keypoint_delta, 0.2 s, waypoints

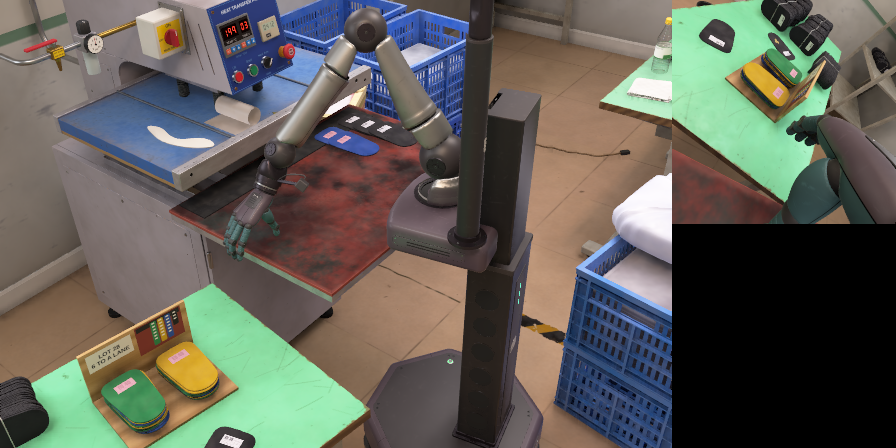R -248 1101 1477, -2 100 1, -68 0 -73, 96, tips 15 -18 120, 21 111 121, 4 112 123, -13 113 119, -28 110 98. Base. Camera 1296, -3 58 82, 100 5 0

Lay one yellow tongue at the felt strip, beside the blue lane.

R470501433501499499498499502t500500500i500501501m500500500r500500500l500500500 B500500500
